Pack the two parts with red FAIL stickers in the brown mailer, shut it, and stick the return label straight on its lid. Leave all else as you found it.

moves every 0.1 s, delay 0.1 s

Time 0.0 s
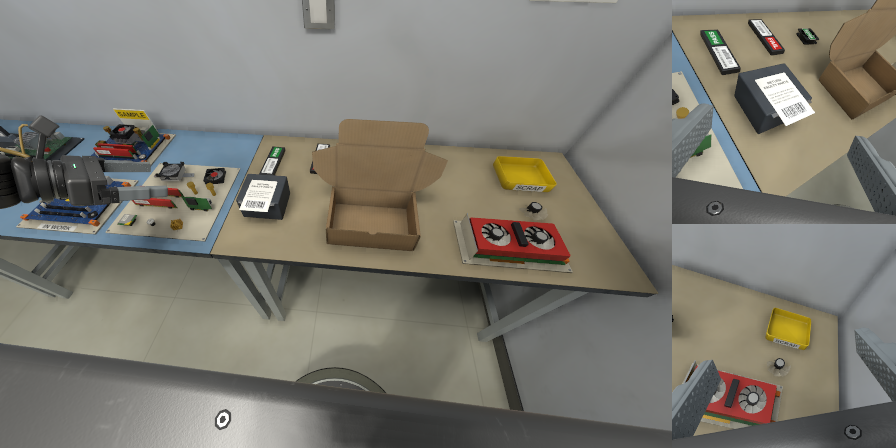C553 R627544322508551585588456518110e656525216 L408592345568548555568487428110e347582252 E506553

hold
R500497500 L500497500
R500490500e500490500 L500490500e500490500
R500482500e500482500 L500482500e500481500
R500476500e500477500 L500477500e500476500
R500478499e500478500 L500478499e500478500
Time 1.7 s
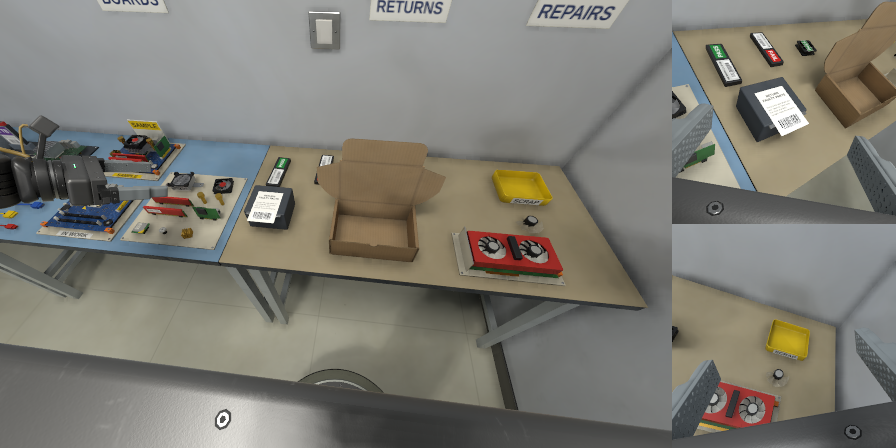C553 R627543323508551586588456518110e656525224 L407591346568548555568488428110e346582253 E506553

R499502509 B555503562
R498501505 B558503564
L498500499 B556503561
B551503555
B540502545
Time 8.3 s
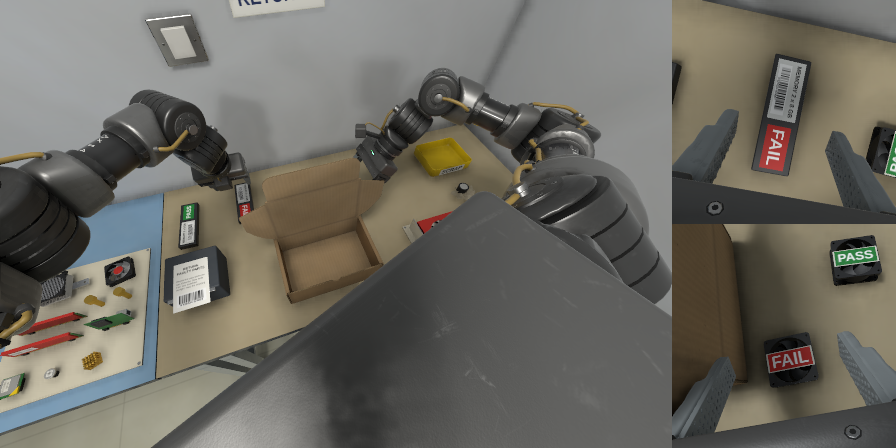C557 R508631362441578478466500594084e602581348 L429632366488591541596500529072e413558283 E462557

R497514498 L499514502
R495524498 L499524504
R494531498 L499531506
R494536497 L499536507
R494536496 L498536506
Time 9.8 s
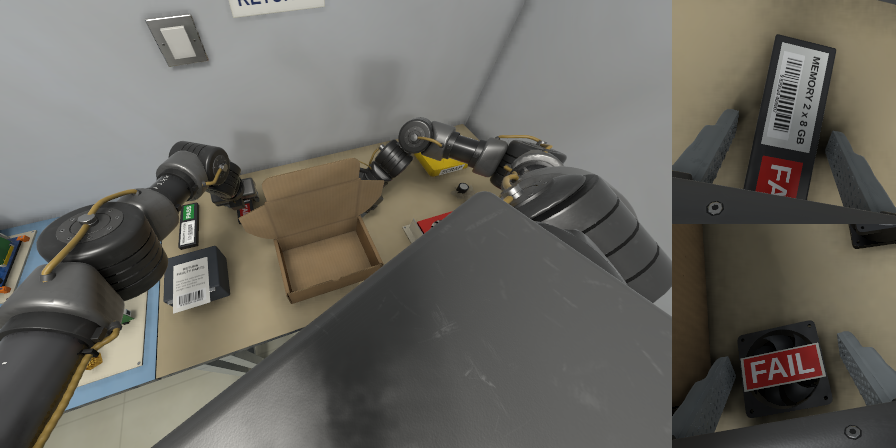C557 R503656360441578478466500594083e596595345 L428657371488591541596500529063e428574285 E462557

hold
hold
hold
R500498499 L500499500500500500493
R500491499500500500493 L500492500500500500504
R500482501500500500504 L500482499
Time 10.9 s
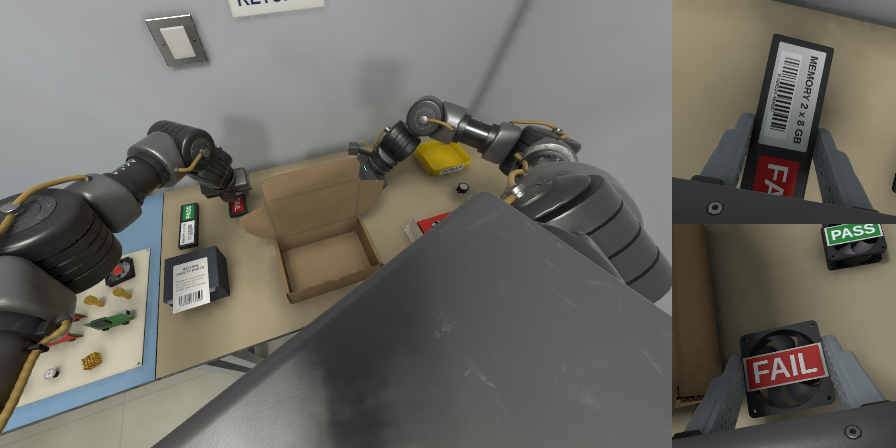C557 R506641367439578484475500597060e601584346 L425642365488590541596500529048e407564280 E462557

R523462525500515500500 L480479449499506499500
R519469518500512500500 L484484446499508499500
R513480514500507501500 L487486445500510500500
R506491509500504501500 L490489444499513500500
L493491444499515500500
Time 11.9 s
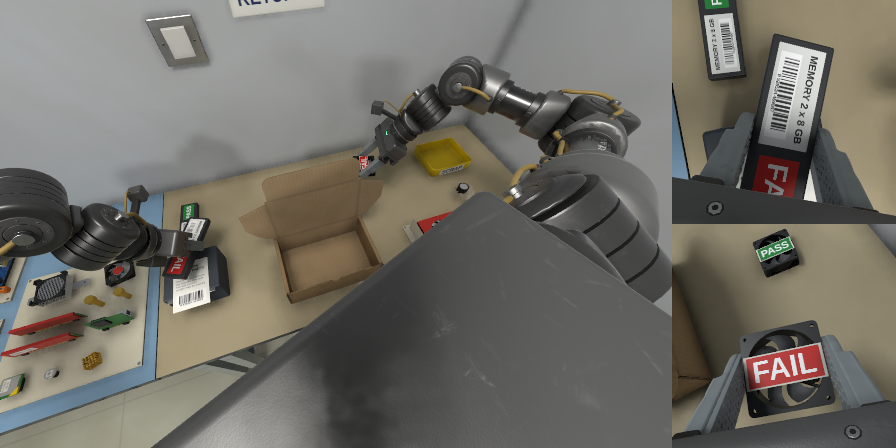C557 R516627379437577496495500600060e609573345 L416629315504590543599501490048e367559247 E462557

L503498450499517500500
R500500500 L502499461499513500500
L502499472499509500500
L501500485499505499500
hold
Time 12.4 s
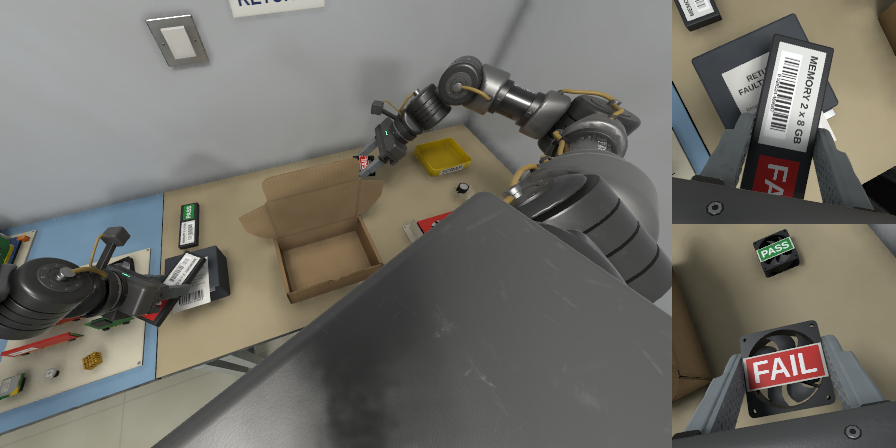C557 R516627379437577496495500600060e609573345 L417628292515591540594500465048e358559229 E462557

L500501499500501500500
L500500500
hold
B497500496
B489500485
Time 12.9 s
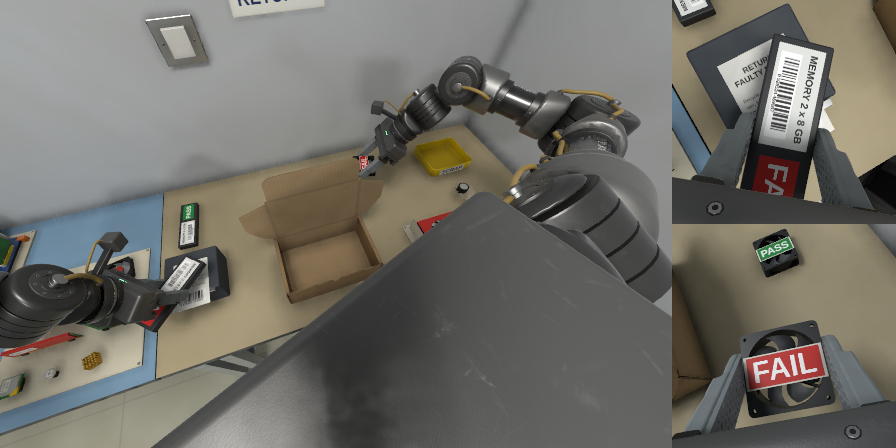C557 R515627379437577496495500600060e609573345 L417628291515591539593500463048e358560229 E462557

B477501468
R504498498501500500500 L504498499 B466501452
B457502441
R504498498 B451503434
B449503430
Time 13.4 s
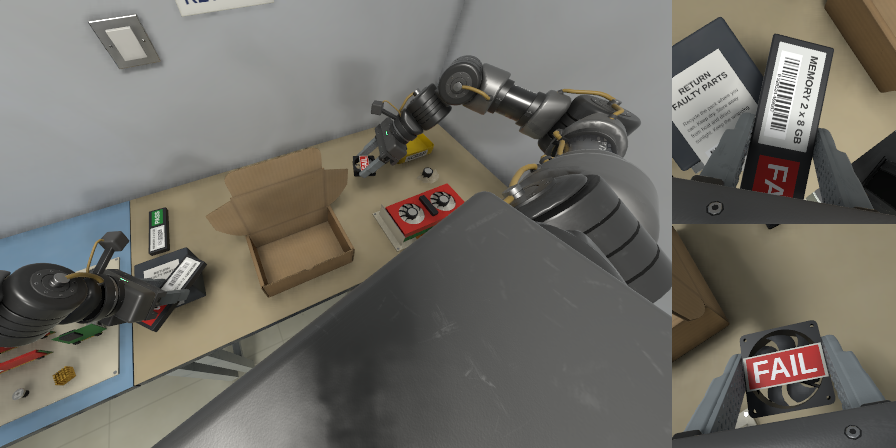C557 R516627379437578496494500600060e609573344 L418628291515591539593500463048e358560229 E462557

R500499499 B450503433
B455503440
L499500500 B462502449
R498500500 B473501464
R496501501 L497501501 B485501480
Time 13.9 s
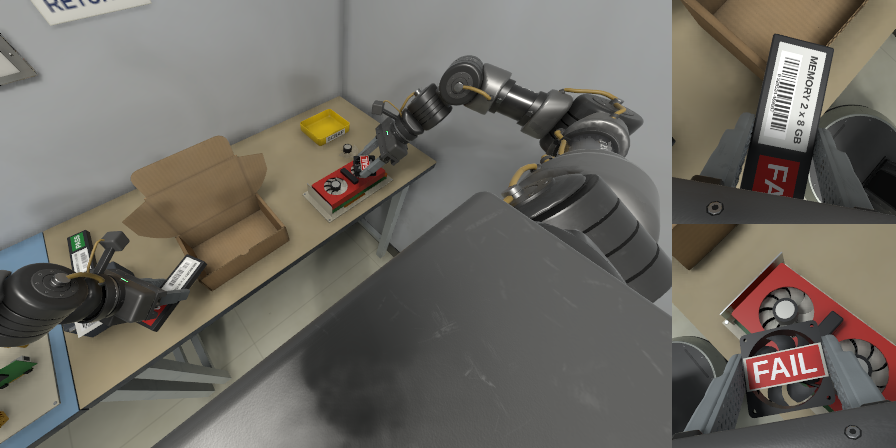C557 R516626379437578497495500600060e608573345 L417628292515591539593501464048e357560230 E462557

L496502501
R495501502 L496502501
hold
L500499499
hold
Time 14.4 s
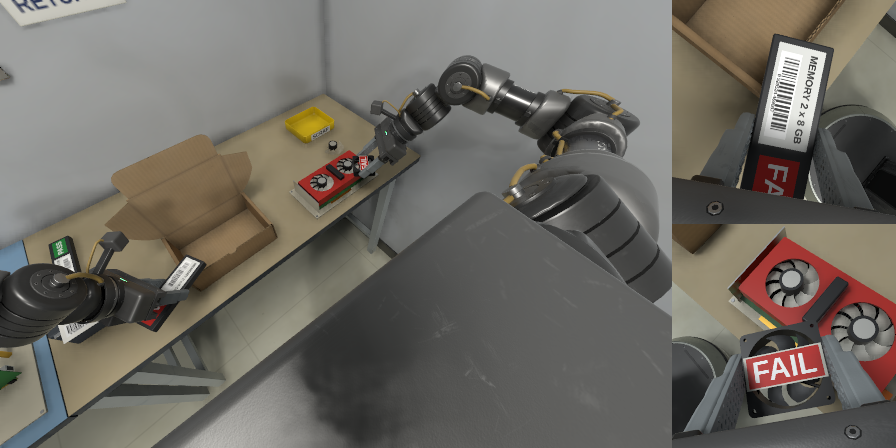C557 R516627379437578496494500600060e609573345 L418628291515591539593500463048e359560228 E462557

hold
hold
hold
B500500500 E507499
E529494
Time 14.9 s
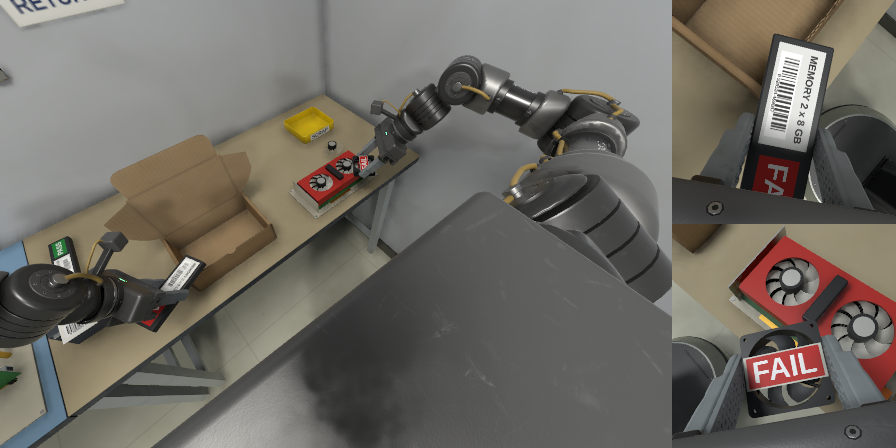C557 R515627379437578497495500600060e609573345 L418628291515591539593500463048e358560229 E462557

E561486
E593478
E614473
E619472
E606476
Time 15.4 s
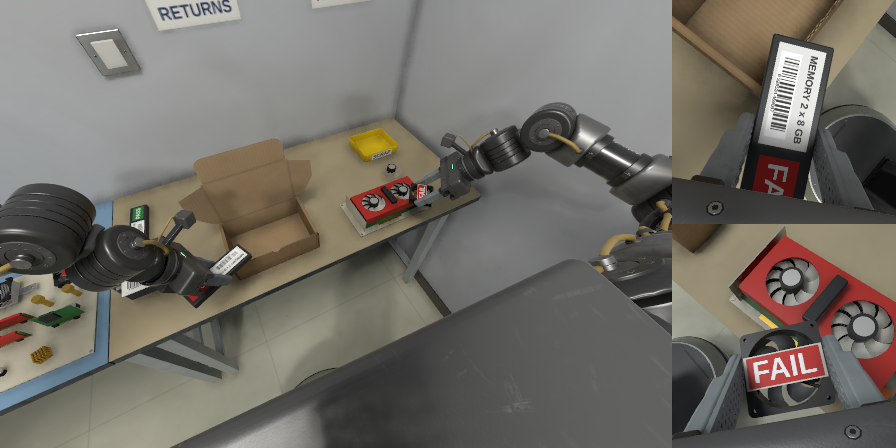C552 R572628360441578521534500594060e644575293 L447630318529591530572500430048e368561283 E485551

E576483
hold
hold
hold
hold
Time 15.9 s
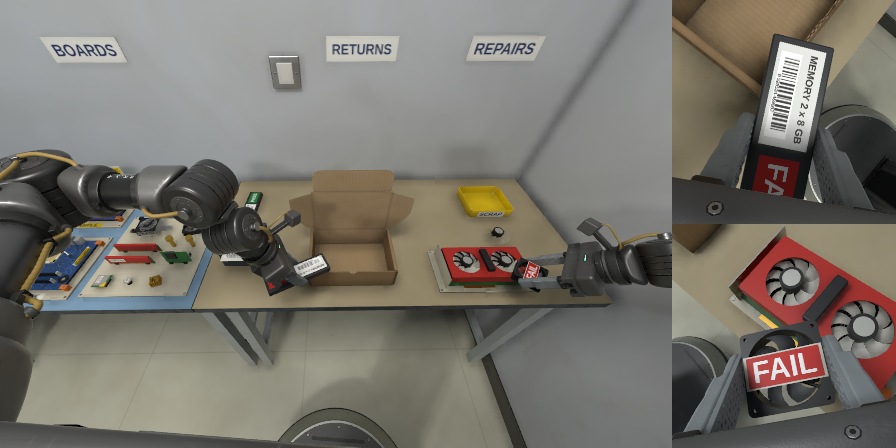C547 R610630329451578539562500578060e657577242 L478631329538591519545500411048e392563322 E504547

hold
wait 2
R492498503500502500500
R483496506500505500500
R471493511500508500500
R461491515500510500500
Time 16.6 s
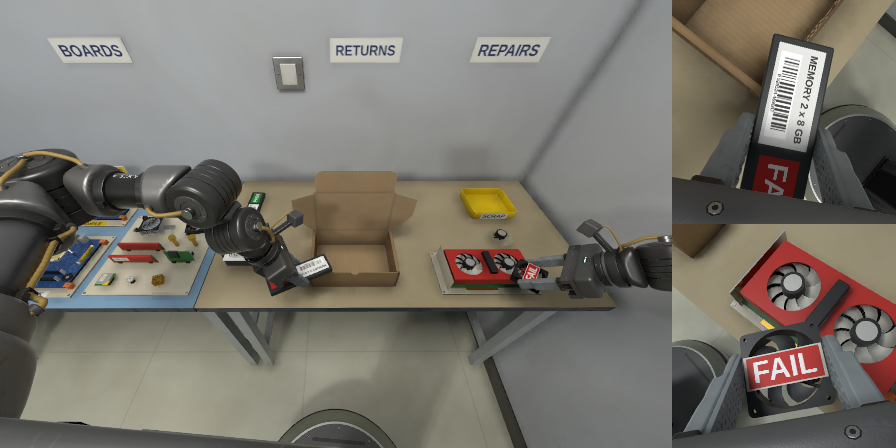C547 R607629330452578541565500576060e656578243 L479631329538591519545500411048e393563322 E504547

R452492518500512500500
R448495520500514500500e481524542
R446500520500514500500e480516547
R446504520501514500500e478507551
R446507519500514500500e477502554
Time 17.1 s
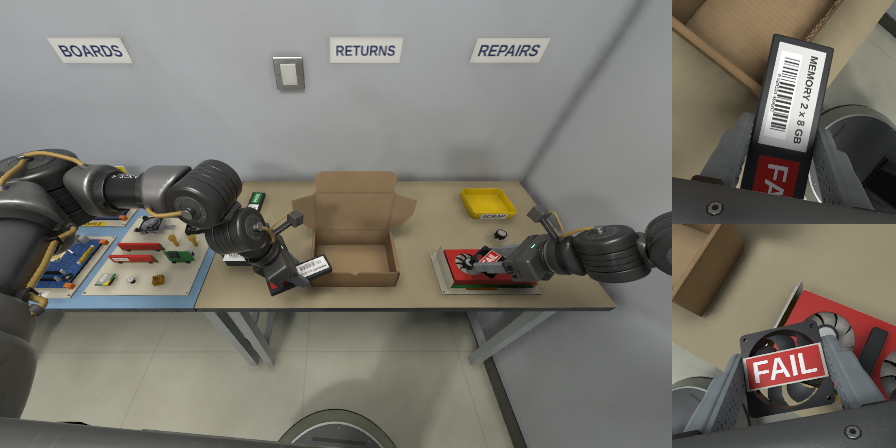C547 R584627338462578550579500561060e649588260 L479631329538591519545500411048e393563322 E504547

R447509519500513500500e471497558
R449509520500513500500e465493560
R448509521500513500500e459488562
R448507523500513500500e452480563
R449505523500514500500e445473563
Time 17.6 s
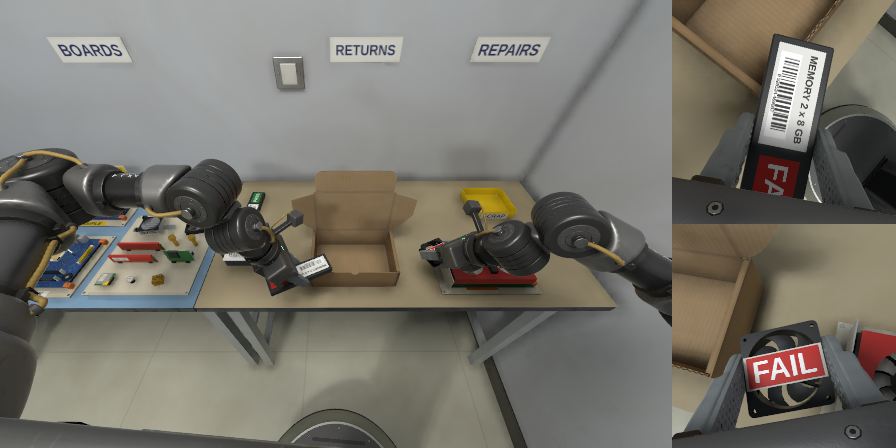C547 R558631348474578557591500541060e633586289 L479631329538591519545500411048e393563322 E504547

R449503524500514500500e438467560
R449502525500514500500e432462555
R450502525500515500500e424460547
R453505524499516500500e423463538
R461515521500515500500e429476525
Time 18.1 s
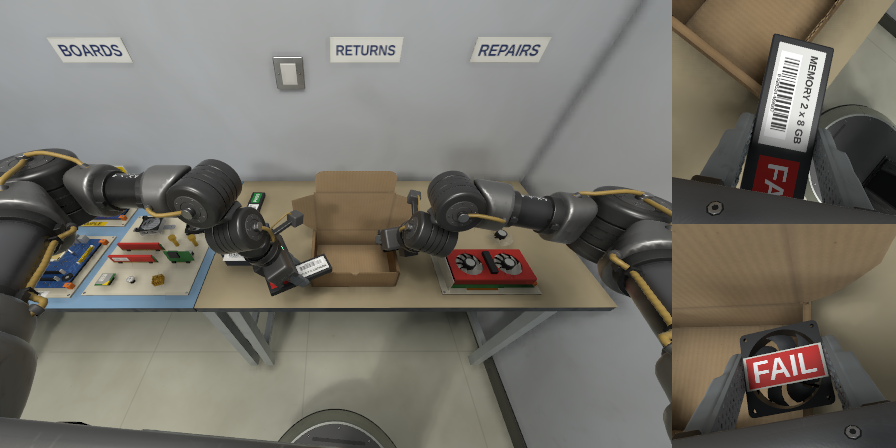C547 R533633361488578562598500518060e601571316 L479631329538591519545500411048e393563322 E504547

R472527515500513500500e443492514
R486538508500508500500e467510505
R496543502
R501541499e502531495
R501533498e505528494
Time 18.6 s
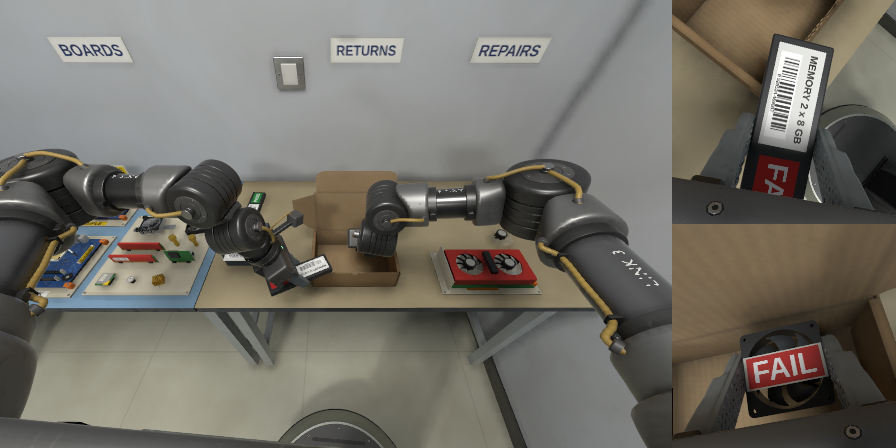C547 R520647368501578563600499500060e578568323 L479631329538591519545500411048e393563322 E504547

R501524498
R500518499500500500510
R500511499
hold
hold
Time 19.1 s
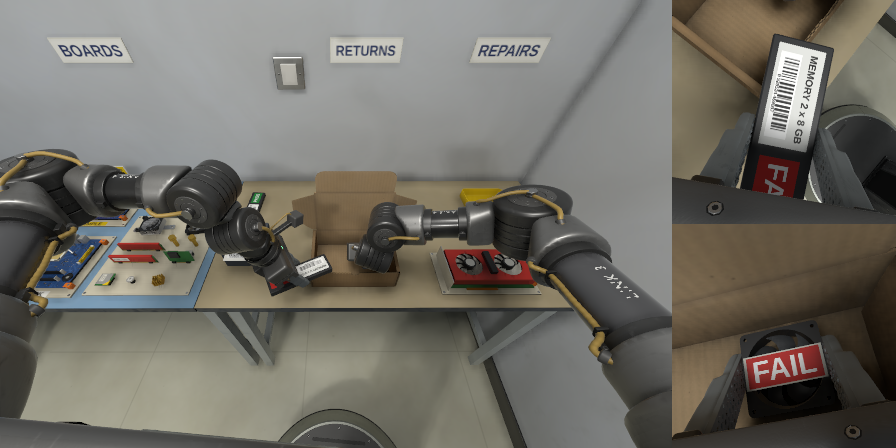C547 R520659367500578563600499500069e578578321 L479631329538591519545500411048e393563322 E504547

hold
hold
R500498500
R500491500
R500482500
R500469500
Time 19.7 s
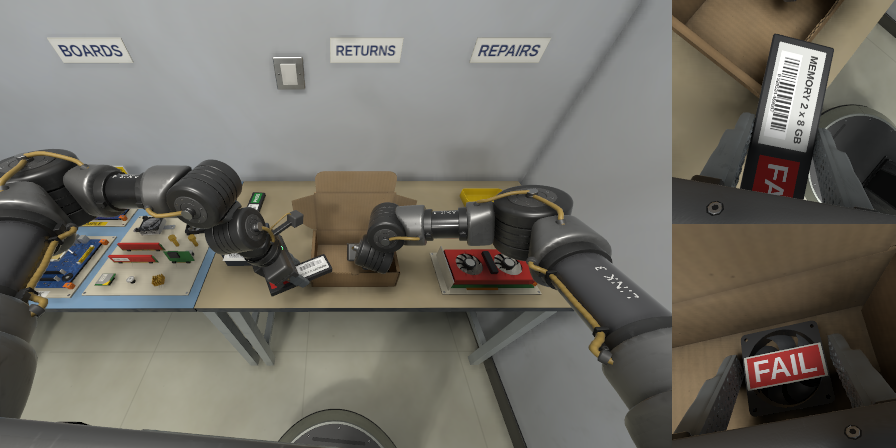C547 R520658367500578563600500500070e578577321 L479631329538591519545500411048e393563322 E504547

R500460500500499500462 L501500500
R501454499499496499500e503464505 L506501504500502500500
R502455498498493498500e505454505 L514503509500504500500
R505461496496488496500e512455502 L525504517500508500500
R509470494495484495500 L533505522500512500500
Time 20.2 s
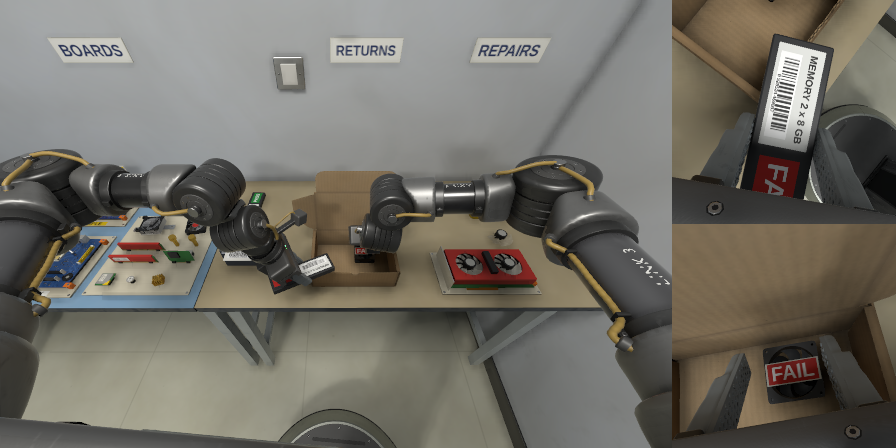C547 R521639367497578562600499506050e580563324 L481632331538591518543500409048e395564323 E504547

R512476493494482494500 L538504525500517500500
R514478494494482495500 L538502525500519500500
R515479495494481495500 L539500526501519499500
R515479496494481494500 L538502527501519499500
R516479497494481494500 L532516522501515499500
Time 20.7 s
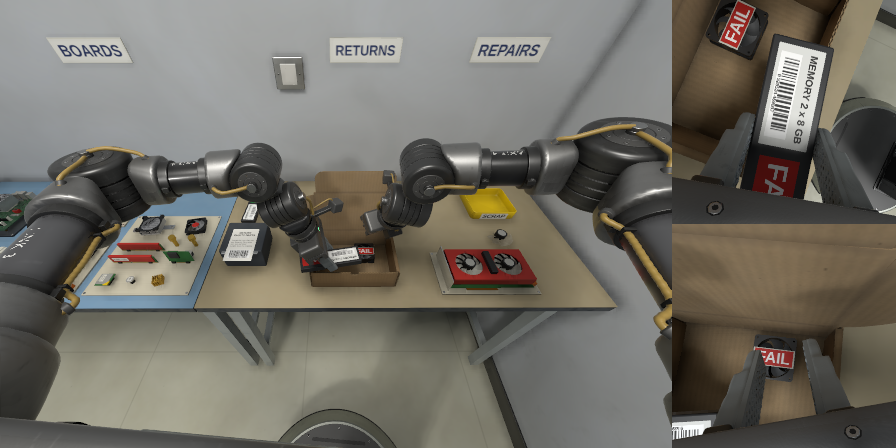C547 R526626364488584552593492535032e592550321 L499634343541591506516500401048e410565329 E504547

R517479499494481494500 L523531516500510500500
R518478501494481495500 L511543507
R517477503494481495500 L504543503
R517478505494481494500 L499539499
R516479506494482494500 L498530499
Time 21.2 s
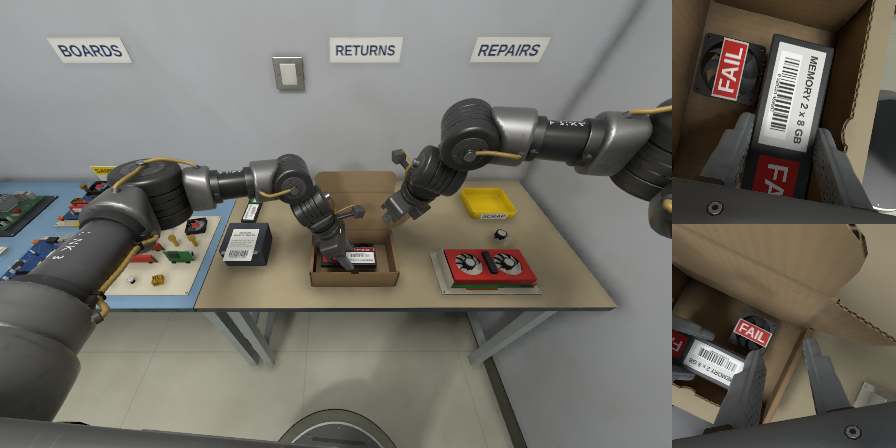C547 R535615364482590539576488564032e603541316 L509648350542591500500499400048e423573330 E504547

R515481508494482494500 L498524499
R514484509494481494500 L500518500500500500511
R512487511494481494500 L500511500
R510491511494481494500 L500503500
R508494510494481494500 L500493500
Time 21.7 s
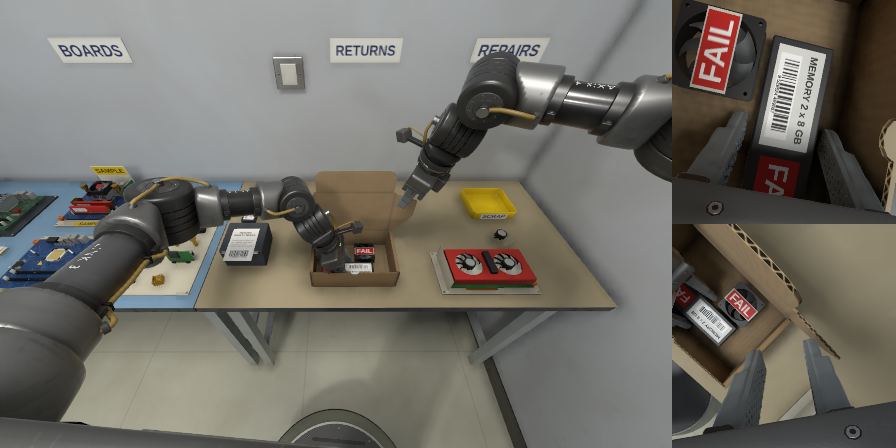C547 R542607368481595523550489586032e602533315 L509660350542591500501499400059e424580329 E504547

R507497509495481494500 L500483499
R506500509495481494500e473484505 L500471500
R506503508495482494500e469484505 L499462500500500500474
R505503507495483494500 L498457500
R504504505495484495500 L495455501500500501500
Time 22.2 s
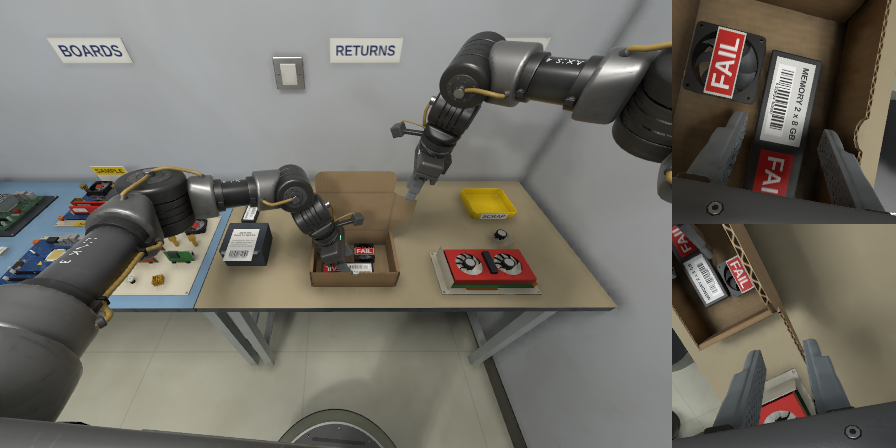C547 R545606373486599508519495598032e590527317 L509650350542591500501500400058e423574330 E504547

R503504504496487496500 L485455503500500503500
R502503503497491497500 L473457505500500506500
L463460507500500508500
R500500500 L460462508500501510500e485454499
L459462509500500511500e492443496
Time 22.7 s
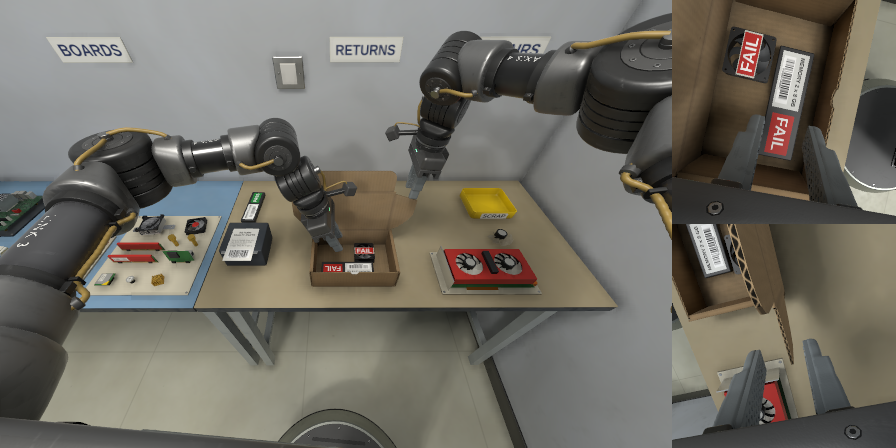C547 R547607375491600500500500600032e580526319 L499628352536593501501500400033e417558331 E504547

L462461513499500513500e499437494
L466464521499500513500e510438492
R500500500 L470468530500500513500e522444492
L476478537500500510500e527463495
L482489540500500507500
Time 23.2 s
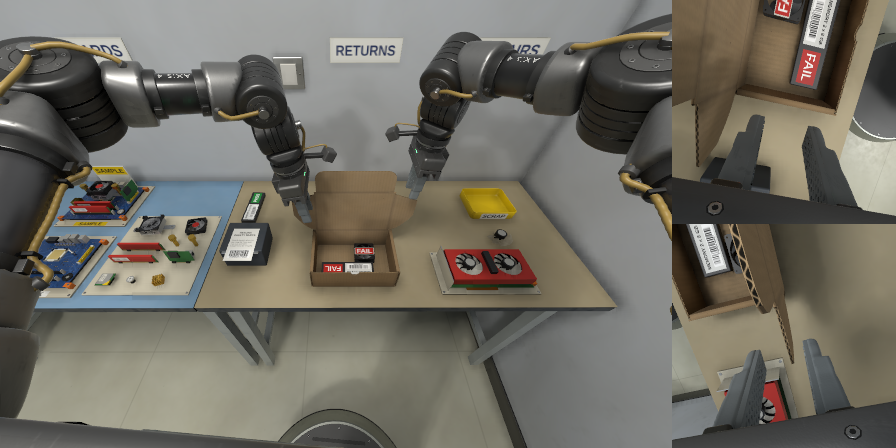C547 R547607375491600500500500600032e580526320 L481610360517599500501500400033e418530328 E504547

L487497534500500505500
L491500524
L495501512
hold
L500500500
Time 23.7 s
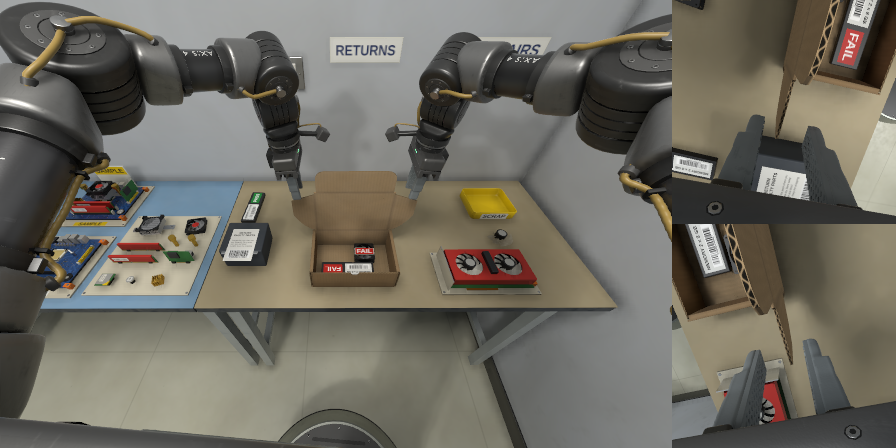C547 R547607375491600500500500600032e580526319 L475607374509600499501499400033e428526328 E504547

hold
hold
hold
R499505501500499500500 L500505501
R498511502 L500511501
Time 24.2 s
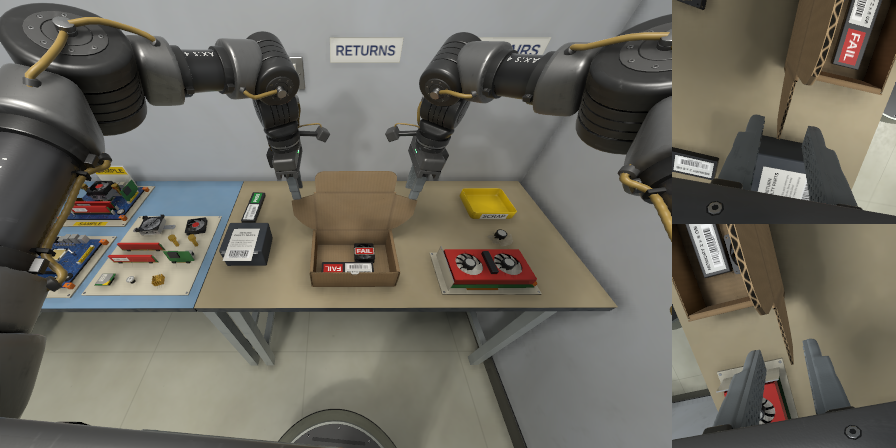C547 R547607375491600500500500600032e580526319 L475608375509600500501500400033e429526328 E504547

R498518502 L501518502
R498521503 L501521502
R498520501 L502520501
R498516501 L501516500
R499509499 L501509499
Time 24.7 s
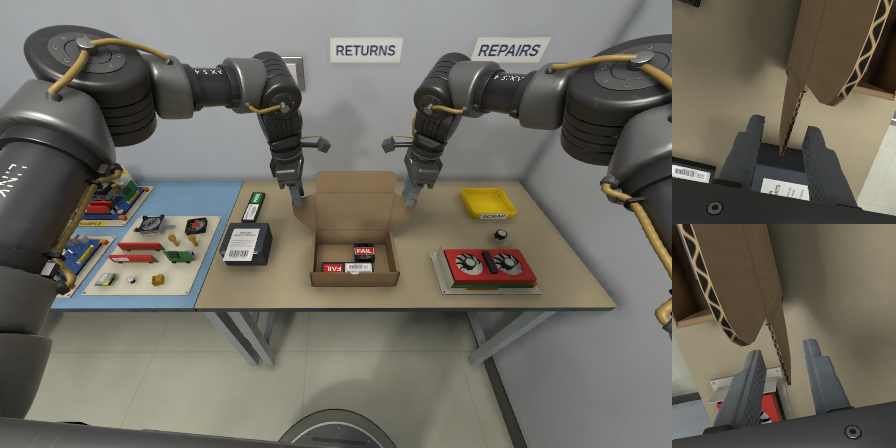C547 R546615376491600499499500600032e579531321 L475616375509600500501500400033e429531330 E504547

hold
hold
R500499500500500500468 L500500500500500500468
L500500500
hold
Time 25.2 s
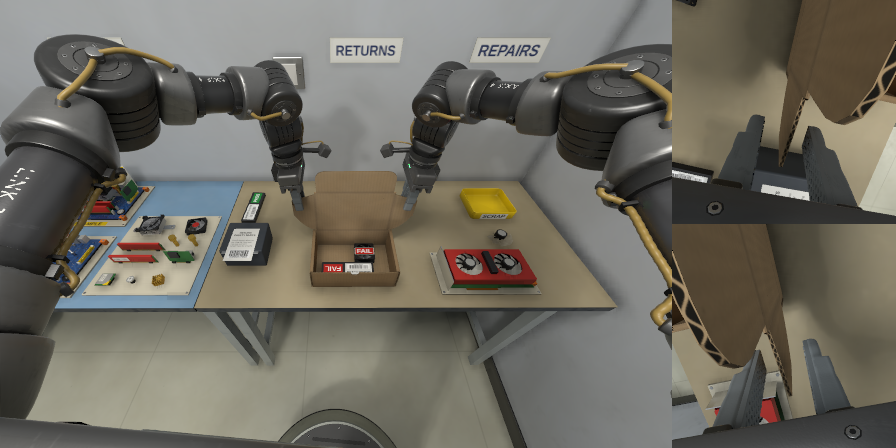C547 R546618376491600500499500600032e579533322 L475618375509600500501500400033e429532330 E504547

hold
hold
hold
R500500500500501500500
R500500499500505500500 L500499499500496500500
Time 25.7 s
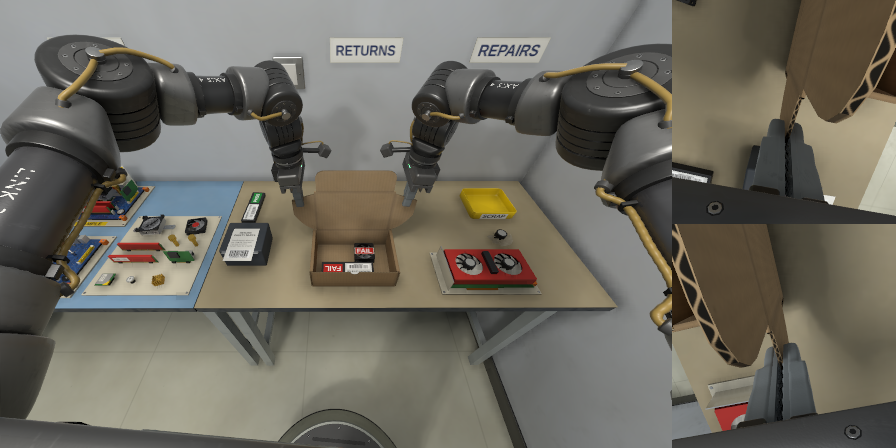C547 R545618376491600500499500600002e578533322 L475618375509600500501500400002e429533330 E504547

R500500497501509500500 L500499497500491500500
R500500495501514500500 L501499495501486500500
R500500494500517500500 L501500494501482500500
R499500493500519500500 L501500493500481500500
R498500493500519500500 L501500493500481500500
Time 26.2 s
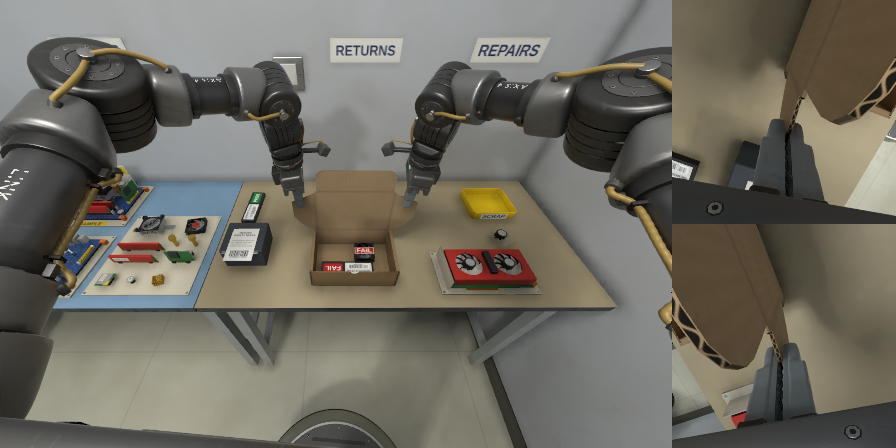C547 R545618374491600502517500599002e582533321 L475618374509600502518501402002e427533330 E504547

R498500493500519500500 L502500493500481500500
R498500494500519500500 L502499494500480500500e498497499
R497500493500520501500 L503499494500480500500e501495499
R497500493501520501500e506496498 L503500493500480500500e500495499
R497500493501519500500 L504500493501481500500
